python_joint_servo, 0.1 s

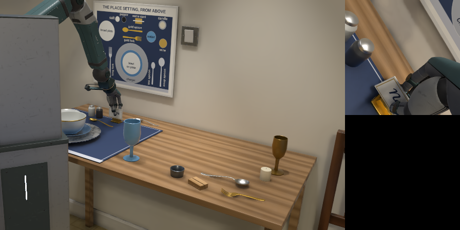R joints 60 52 104 -14 -16, 356 -505 54, -12 -11 -99, 67 -74 0, 0, tips 16 38 124, 21 54 125, 4 51 124. Torso joints 668. Base. Camera -1250 168 583, 81 -50 -29, -51 -86 6
arm.servo_j([1.049, 0.912, 1.808, -0.246, -0.272])
arm.gripper.move(0.000)
arm.move_thumb(0.016, 0.038, 0.124)
arm.move_index(0.021, 0.054, 0.125)
arm.move_middle(0.004, 0.051, 0.124)
torso.move(0.668)
base.move(0.000, 0.000, 0.000)

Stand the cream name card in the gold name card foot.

arm.servo_j([1.049, 0.913, 1.808, -0.246, -0.272])
arm.gripper.move(0.012)
arm.move_thumb(0.016, 0.030, 0.124)
arm.move_index(0.021, 0.063, 0.125)
arm.move_middle(0.004, 0.060, 0.124)
